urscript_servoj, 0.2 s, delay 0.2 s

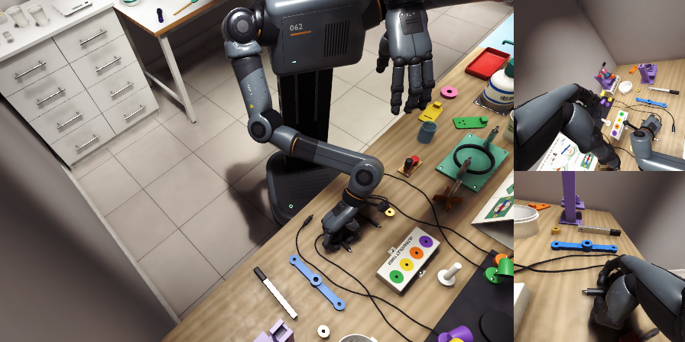R joints 35 2 -46 71 -11 -101 139, 617 -35 -2, 38 13 -91, 14 -99 -9, 10, tips 17 28 107, 26 65 109, 6 44 75, -13 40 67. L joints 104 60 -56 95 -97 98 -123, 509 47 461, 0 0 -100, -100 0 0, 96, tips 17 13 122, 29 -106 123, 6 -107 125, -18 -107 121. Torso joints 635. Base. Camera 996 -217 911, -60 -2 -80, 11 99 -12
servoj([0.6184, 0.0356, -0.8096, 1.2475, -0.1878, -1.7548, 2.4257]) # right
rq_move(228) # right
set_thumb([0.017, 0.028, 0.107]) # right
set_index([0.026, 0.065, 0.109]) # right
set_middle([0.006, 0.044, 0.075]) # right
set_ring([-0.013, 0.040, 0.067]) # right
servoj([1.8172, 1.0462, -0.9716, 1.6602, -1.6918, 1.7167, -2.1442]) # left
rq_move(0) # left
set_thumb([0.017, 0.013, 0.122]) # left
set_index([0.029, -0.106, 0.123]) # left
set_middle([0.006, -0.107, 0.125]) # left
set_ring([-0.018, -0.107, 0.121]) # left
set_torso([0.635])
set_base([0.000, 0.000, 0.0000])

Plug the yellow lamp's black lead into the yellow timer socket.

servoj([0.6185, 0.0349, -0.8096, 1.2431, -0.1855, -1.7519, 2.4263]) # right
rq_move(243) # right
set_thumb([0.017, 0.032, 0.107]) # right
set_index([0.025, 0.060, 0.109]) # right
set_middle([0.006, 0.044, 0.076]) # right
set_ring([-0.013, 0.040, 0.068]) # right
servoj([1.8169, 1.0452, -0.9721, 1.6580, -1.6922, 1.7163, -2.1455]) # left
